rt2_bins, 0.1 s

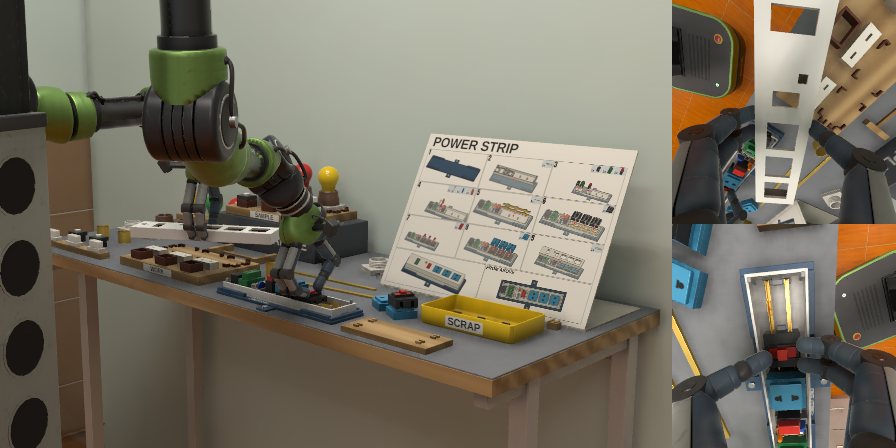R 479 -199 28, -3 -12 -99, -94 35 -2, 23, tips 0 -20 129, 12 20 131, -12 20 131. L 565 52 107, -1 0 -100, 99 16 -1, 51, tips 0 33 145, 12 -35 146, -12 -35 146. Base. Camera -957 -877 444, 90 40 -18, 40 -92 0

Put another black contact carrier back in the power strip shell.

0 128 128 128 128 128 128 204 128 127 128 128 130 128 128 129 128 128 128 128 128 128 128 181 128 128 128 128 128 128 128 128 128 128 128 128
